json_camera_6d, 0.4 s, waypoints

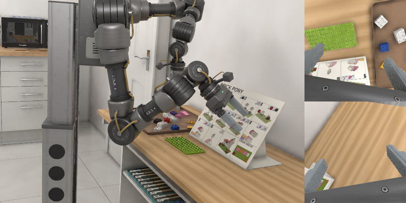R 284 59 1171, 71 70 0, -37 37 -85, 110. L 101 -27 1647, -7 97 24, -7 -24 97, 110. Base. Camera 566, 7 -97 -24
{"right": {"position": [0.284, 0.059, 1.171], "rotation": [0.596, -0.605, -0.528, -0.372, 0.375, -0.849], "gripper": 0.110}, "left": {"position": [0.101, -0.027, 1.647], "rotation": [-0.994, -0.055, -0.089, -0.074, -0.243, 0.967], "gripper": 0.110}, "base": [0.000, 0.000, 0.000]}

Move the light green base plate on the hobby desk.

{"right": {"position": [0.284, 0.059, 1.170], "rotation": [0.595, -0.605, -0.529, -0.372, 0.376, -0.849], "gripper": 0.110}, "left": {"position": [0.075, 0.013, 1.612], "rotation": [-0.869, 0.053, -0.492, -0.489, -0.244, 0.838], "gripper": 0.110}, "base": [0.000, 0.000, 0.000]}
